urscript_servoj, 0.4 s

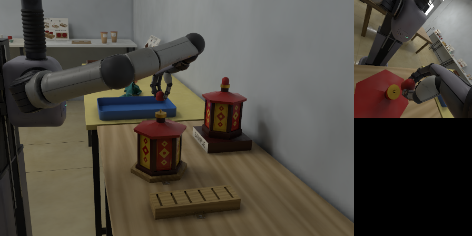R joints 110 29 84 72 -36 -105 -86, 447 -51 269, -8 -6 -100, -76 65 2, 22, tips 12 21 104, 17 56 105, 3 55 104, -10 50 102. Torso joints 731. Base. Camera 343 -1185 564, 13 94 -31, 99 -13 4
servoj([1.9185, 0.5110, 1.4684, 1.2626, -0.6239, -1.8341, -1.4992])
rq_move(184)
set_thumb([0.012, 0.021, 0.104])
set_index([0.017, 0.056, 0.105])
set_middle([0.003, 0.055, 0.104])
set_ring([-0.010, 0.050, 0.102])
set_torso([0.731])
set_base([0.000, 0.000, 0.0000])

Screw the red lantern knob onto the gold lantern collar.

servoj([1.8691, 0.5493, 1.4683, 1.3004, -0.6670, -1.8094, -1.5276])
rq_move(232)
set_thumb([0.014, 0.033, 0.101])
set_index([0.017, 0.049, 0.103])
set_middle([0.004, 0.053, 0.103])
